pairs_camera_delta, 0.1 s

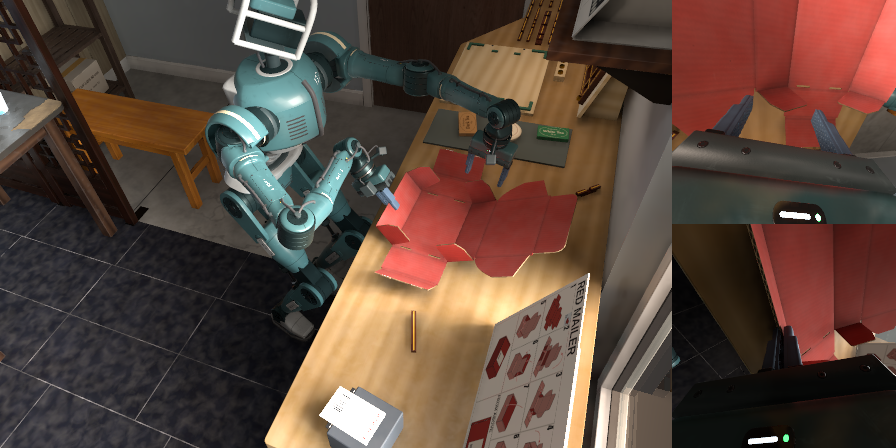R 162 -52 1531, 63 69 35, 64 -21 -73, 3. L 401 -133 1467, -1 63 78, -84 -43 34, 82. Base. Camera 1145, -10 -68 -73

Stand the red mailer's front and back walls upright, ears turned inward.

R: position x=+10 y=-5 z=-4 rotation rx=+5.5 ry=-4.9 rz=+8.4 grip=-3 | L: position x=+0 y=+0 z=+0 | base forward=+0 left=+0 turn_left=+0.0
